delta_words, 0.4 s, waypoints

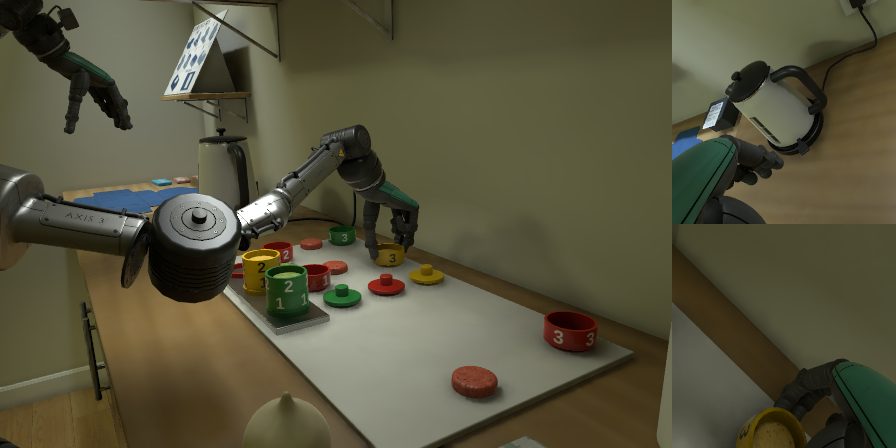R 85 267 881, 0 100 -1, 78 1 63, 51, tips 15 14 124, 24 80 125, 6 79 125, -10 40 64, -21 39 58. L -445 33 966, 0 100 0, -51 0 -86, 96, tips 15 12 123, 21 -106 124, 4 -106 125, -13 -107 122, -28 -104 102. Base. Camera 305, -1 24 97, 100 4 0

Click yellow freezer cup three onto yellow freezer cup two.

R left 5 up 30 tipaway 1 close 16t504546484i498475494m500477492r500500496l501501497 L left 1 down 1 away 1 B500499500
